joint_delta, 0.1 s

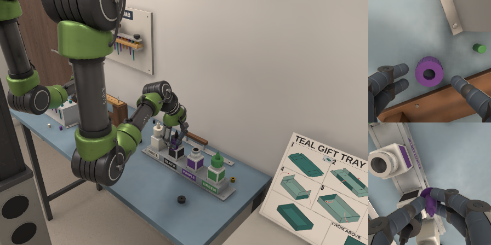R joints -22 -9 112 -23 -70 -144, 445 -116 148, 0 0 -100, -98 22 0, 6, tips 0 -13 145, 12 10 146, -12 11 146. L joints 25 -3 89 -27 -55 -136, 442 432 49, 0 -1 -100, 50 87 -1, 57, tips 0 38 145, 12 -36 147, -12 -36 147. Torso joints 816. Base. Camera -260 -781 804, 65 57 -50, 67 -74 3

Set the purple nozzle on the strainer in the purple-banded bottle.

R592544491524480450494t500505498i500496498m500496498 L500500500500500500501t500500500i500500500m500500500 B500500500
